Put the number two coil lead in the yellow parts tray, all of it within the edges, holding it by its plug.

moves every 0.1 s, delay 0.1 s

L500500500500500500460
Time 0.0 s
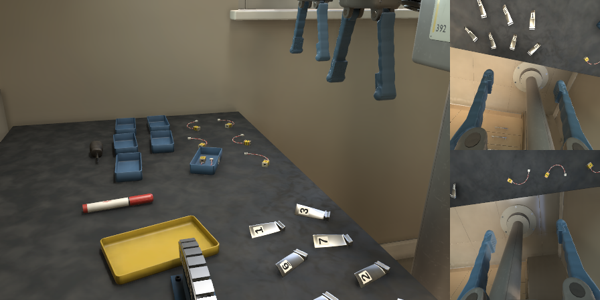C521 R552535500500600500472500596124e555474583 L556536414500600500472500596124e606481348

L496503504500498500460
L489507510501495501460
L478513520501490501500
L468519529502486502460
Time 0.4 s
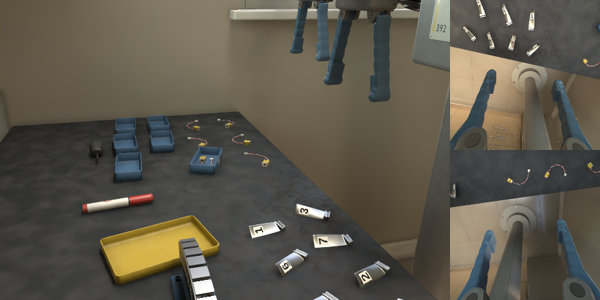C521 R552535500500600500472500596124e555474583 L554538416500600500469499595103e605482349

L461524536503482503460
L456527540503480504460
L454529542503479504460
L453529543504478504476
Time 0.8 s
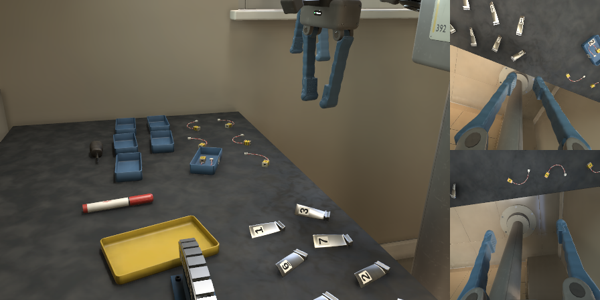C521 R552535499500600500472500596124e555474583 L541546428497600503450496587028e594486357

L452529543504478504500
L452529543504478504500
L452529543503478504500
L452530543503478504500e471528545
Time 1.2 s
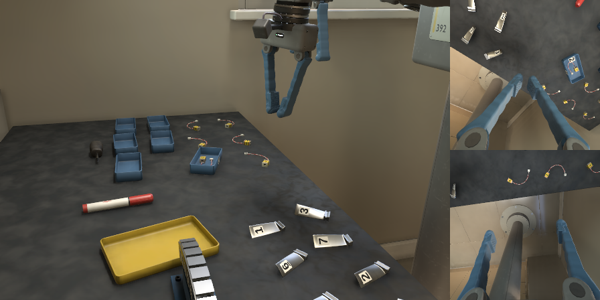C521 R552535500500600500472500596124e555474583 L523557444493600505428491569011e578496374

L452529543503478505500
L453530543504478504500
L453530543504478505500
L453531542504478504500
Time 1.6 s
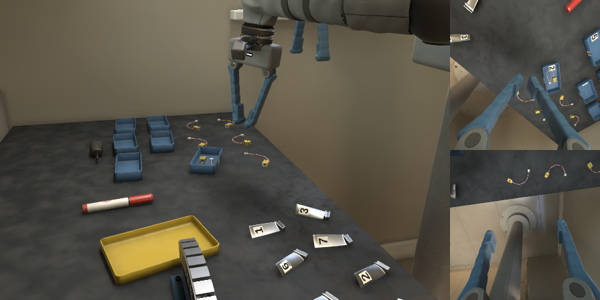C521 R552535500500600500472500596124e555474583 L510565457489599506415487551011e572502387

L456533539503479505500
L460536535503480505500
L467538529502482504500
L474536522502485504500
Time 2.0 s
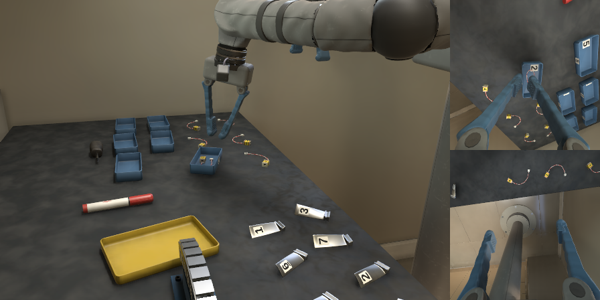C521 R552535500500600500472500596124e555474583 L494578471483598506405482526011e566512409

L481530516501490503500
L487523510
L492514506
L496508503
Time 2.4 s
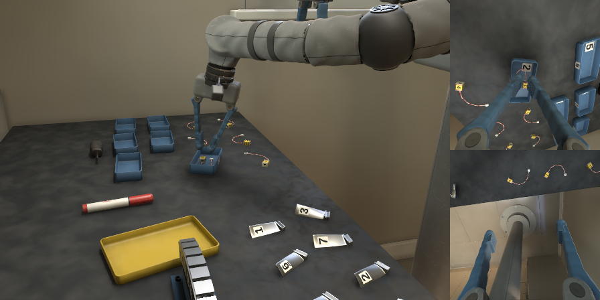C521 R552535500500600500472500596124e555474583 L489586476481598505404480517011e565516418

hold
hold
hold
L500500500
L501504502501499500500
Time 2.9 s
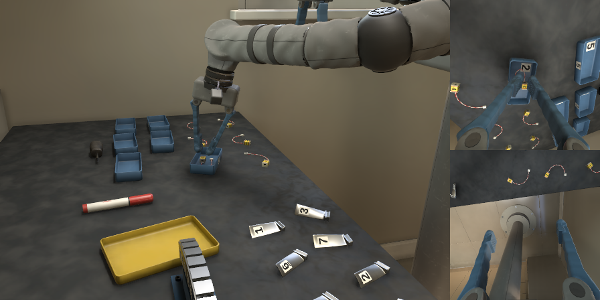C521 R552535500500600500472500596124e555474583 L489588476480598505404479517011e566517419

L501509503
L502514502e503512504
L502516501500499500500
L503515500
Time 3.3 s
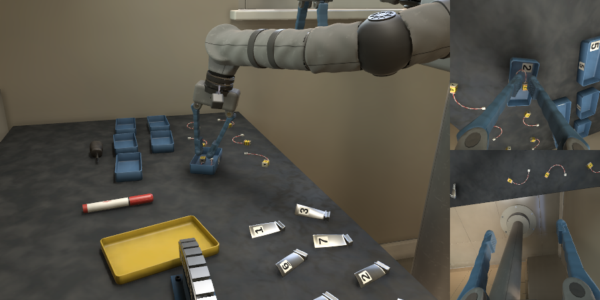C521 R552535500500600500472500596124e555474583 L489591477480598506403479516011e566520420

L504511499
L507506498500498500500
L510503497500495500500
L512501497500493500500
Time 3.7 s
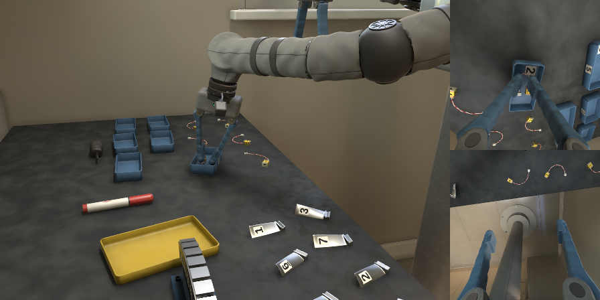C521 R552535500500600500472500596124e555474583 L491594476480598505403479514011e567522418

L511500497500493500500
L506496497
L501491500501498499500
L500486507506500496500
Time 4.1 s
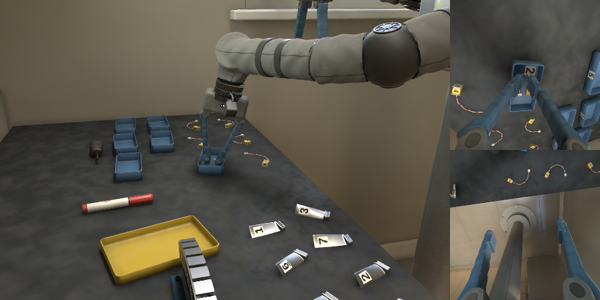C521 R552535500500600500472500596124e555474583 L494593475479598504402479508011e567522415

L500483515511501492500
L502485524516502489500
L502487529518502488500
L503491530518502488500
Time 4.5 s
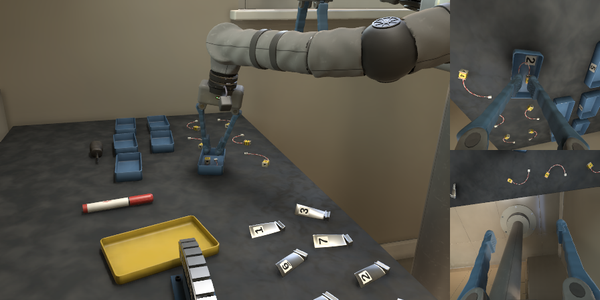C521 R552535500500600500472500596124e555474583 L494588482490598519401489507011e567520419

L503495527517502489500
L502498522514502492500
L501500515510501494500
L500501508
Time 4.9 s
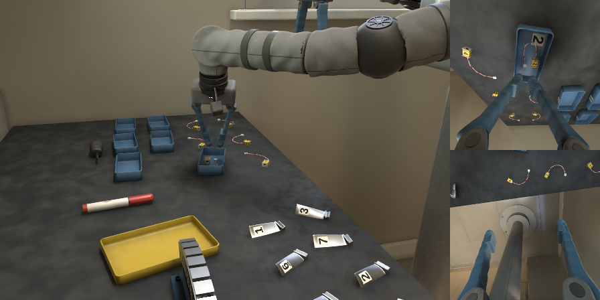C521 R552535500500600500472500596124e555474583 L495587490502593536400499508011e566520425

hold
L500500501
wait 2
L501504500500499500500
L501508500500497500500
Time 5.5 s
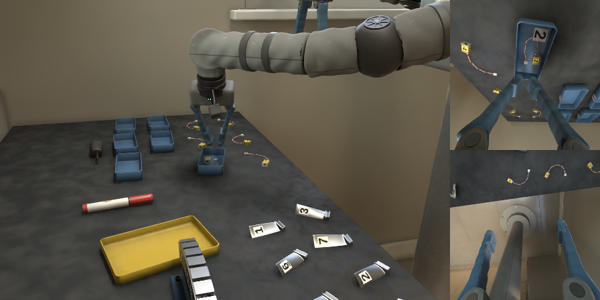C521 R552535500500600500472500596124e555474583 L495587491503593537400500508011e566521426

L501513500
L500515501
L500516501
L500516502
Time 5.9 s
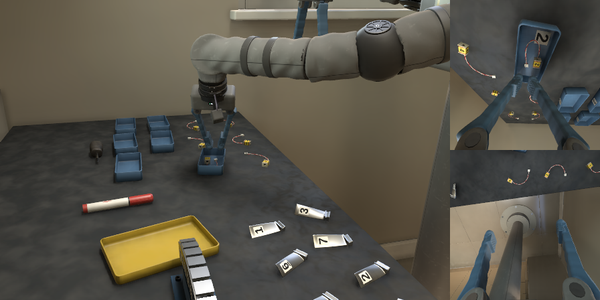C521 R552535500500600500472500596124e555474583 L495591491502593537400500505011e567523427

L500513503
L500510503
L500508503
L499507501
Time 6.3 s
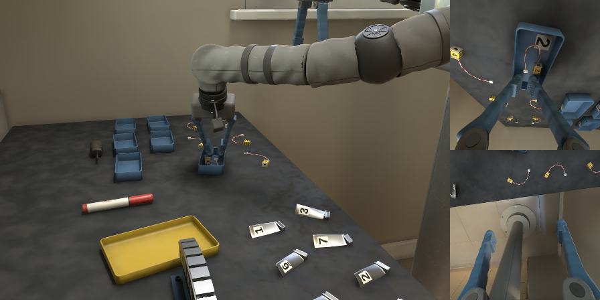C521 R552535500500600500472500596124e555474583 L495595492502593537400500505011e568524429

L499505500
hold
L500502500
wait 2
L500500500500501500500
L500499500
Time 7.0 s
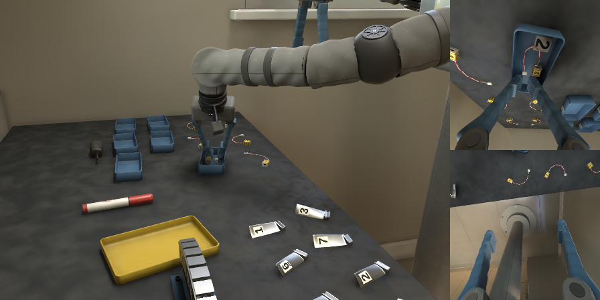C521 R552535500500600500472500596124e555474583 L495596492502593537400500505011e568524430

L499499499498501500500
L498499497496501500500
L498500495493500500500
L499500492491500501500
